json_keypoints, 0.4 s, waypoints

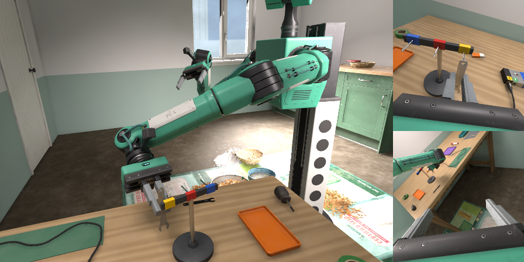R 511 5 272, 42 75 -50, 75 -60 -27, 110. L 651 653 101, -34 84 -43, 93 38 1, 13. Camera 629 1113 430, -12 -94 -33, -99 14 -3
{"right": {"points": [460.4, -85.0, 332.3, 462.4, 44.5, 289.2, 560.1, -33.9, 254.4]}, "left": {"points": [691.7, 552.2, 152.6, 666.4, 659.1, 101.6, 635.9, 646.6, 101.2]}}

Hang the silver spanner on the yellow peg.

{"right": {"points": [460.5, -85.0, 332.2, 462.5, 44.5, 289.1, 560.2, -33.9, 254.3]}, "left": {"points": [692.0, 555.5, 152.8, 663.3, 660.7, 100.9, 638.4, 650.4, 100.7]}}
